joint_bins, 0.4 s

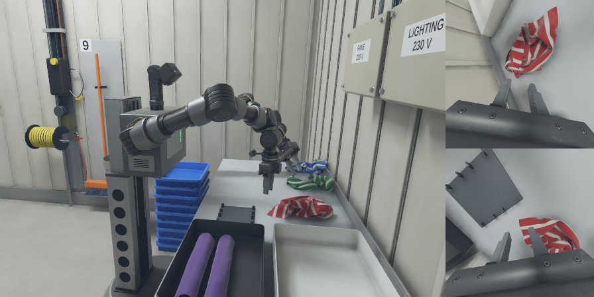R joints 118 14 -125 88 -63 28 2, 579 -161 113, 0 0 -100, 33 94 0, 37. L joints 106 16 -113 81 -31 5 23, 701 7 144, 43 -54 -72, -46 55 -69, 36. Torso joints 625. Base. Camera 580 -1249 558, -17 95 -25, 98 17 1

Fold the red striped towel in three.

127 122 128 123 128 130 123 87 126 127 128 125 132 127 124 83 128 128 128 128
